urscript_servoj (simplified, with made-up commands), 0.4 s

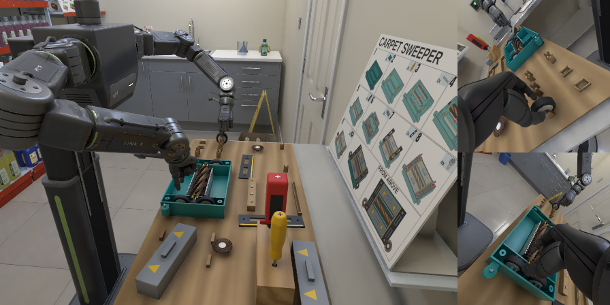R joints 93 75 -121 127 104 -39 -54, 339 -202 109, 0 -1 -100, 1 100 -1, 13, tips 13 21 104, 12 58 106, 5 36 62, -8 34 55, -17 33 50. L joints 85 71 -118 101 126 -45 -86, 403 282 60, 0 0 -100, 1 100 0, 15, tips 12 -20 104, 12 -59 105, 6 -36 62, -8 -34 56, -18 -33 50. Torso joints 820. Base. Camera 531 -886 548, -8 89 -44, 100 9 1
right: servoj([1.6181, 1.3051, -2.1194, 2.2123, 1.8127, -0.6877, -0.9433])
right: rq_move(213)
right: set_thumb([0.013, 0.021, 0.104])
right: set_index([0.012, 0.058, 0.106])
right: set_middle([0.005, 0.036, 0.062])
right: set_ring([-0.008, 0.034, 0.055])
right: set_little([-0.017, 0.033, 0.050])
left: servoj([1.4859, 1.2346, -2.0663, 1.7704, 2.1979, -0.7891, -1.4955])
left: rq_move(208)
left: set_thumb([0.012, -0.020, 0.104])
left: set_index([0.012, -0.059, 0.105])
left: set_middle([0.006, -0.036, 0.062])
left: set_ring([-0.008, -0.034, 0.056])
left: set_little([-0.018, -0.033, 0.050])
set_torso([0.820])
set_base([0.000, 0.000, 0.0000])

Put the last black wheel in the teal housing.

right: rq_move(214)
right: set_index([0.012, 0.058, 0.105])
left: rq_move(242)
left: set_thumb([0.012, -0.027, 0.104])
left: set_index([0.013, -0.049, 0.105])
left: set_middle([0.006, -0.036, 0.061])
left: set_little([-0.017, -0.033, 0.050])
set_base([0.000, 0.000, 0.0002])
